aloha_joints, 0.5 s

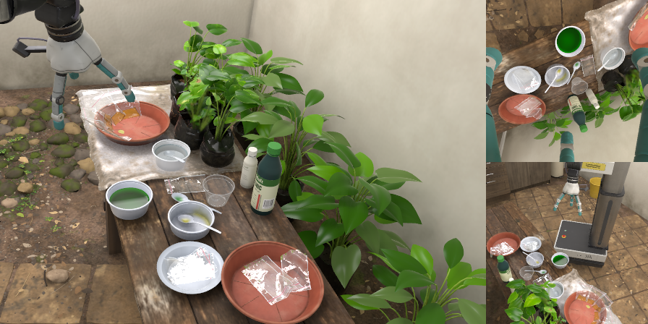R joints -84 66 66 0 -74 -2, 110 635 1055, 2 27 -96, 7 96 27, 142, tips 0 -82 147, 71 41 147, -71 41 147. Torso joints 812. Camera 658 -36 1551, -24 77 -59, 91 39 14
[-1.475, 0.066, 0.066, 0.005, -1.298, -0.027, 1.00, 0.000, -0.082, 0.147, 0.071, 0.041, 0.147, -0.071, 0.041, 0.147, 0.812]

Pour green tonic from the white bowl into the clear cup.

[-1.465, 0.083, 0.083, 0.001, -1.129, 0.001, 1.00, 0.000, -0.082, 0.147, 0.071, 0.041, 0.147, -0.071, 0.041, 0.147, 0.812]
